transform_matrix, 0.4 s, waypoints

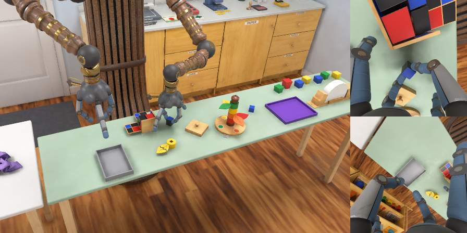R 747 -331 267, 0 0 -100, 1 100 0, 38, tips 0 -29 178, 143 0 160, 0 29 179, -146 0 158. L 616 66 52, 0 1 -100, -90 -44 0, 26, tips 0 22 178, 116 0 176, 0 -23 178, -129 0 171. Base. Camera 1811 -499 1080, -71 35 -61, 42 91 4
right matrix: -1.000 0.007 -0.002 0.747 0.007 1.000 0.003 -0.331 0.002 0.003 -1.000 0.267; gripper: 0.038; thumb: 0.000 -0.029 0.178; index: 0.143 0.000 0.160; middle: 0.000 0.029 0.179; ring: -0.146 0.000 0.158
left matrix: 0.440 -0.898 -0.003 0.616 -0.898 -0.440 0.009 0.066 -0.009 -0.001 -1.000 0.052; gripper: 0.026; thumb: 0.000 0.022 0.178; index: 0.116 0.000 0.176; middle: 0.000 -0.023 0.178; ring: -0.129 0.000 0.171
base: 0.000 0.000 0.000

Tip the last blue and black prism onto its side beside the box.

right matrix: -1.000 0.007 -0.003 0.748 0.007 1.000 0.004 -0.331 0.003 0.004 -1.000 0.267; gripper: 0.039; index: 0.147 0.000 0.156
left matrix: 0.376 -0.927 -0.004 0.615 -0.927 -0.376 0.013 0.066 -0.014 -0.001 -1.000 0.038; gripper: 0.012; thumb: 0.000 0.022 0.177
